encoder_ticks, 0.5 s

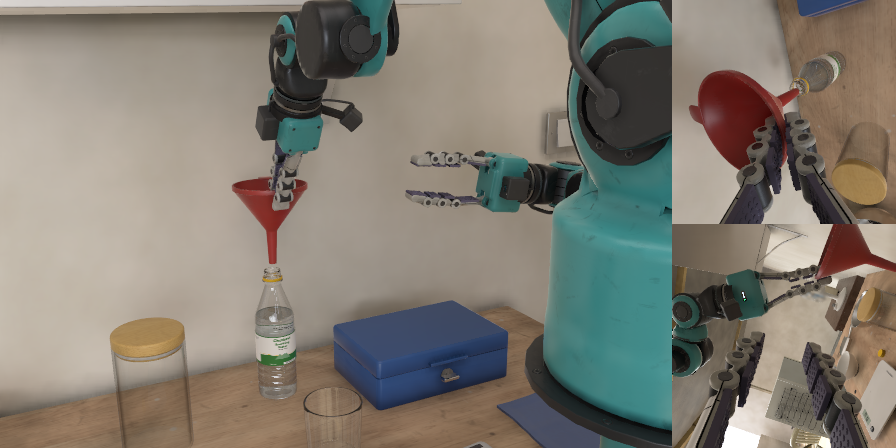R joints 9 75 154 98 95 -3, 630 -19 362, 7 99 13, 8 13 -99, 40. L joints 0 40 137 0 59 -90, 716 171 343, 51 -1 -86, -86 1 -51, 4. Torso joints 467. Camera -231 518 570, 88 -40 -26, -42 -91 -2
2151,2906,3796,3160,3130,2008,40,2044,2507,3606,2054,2720,1022,4,467

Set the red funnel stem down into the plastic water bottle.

2151,2906,3796,3160,3130,2008,40,2052,2522,3630,2073,2704,1011,0,467
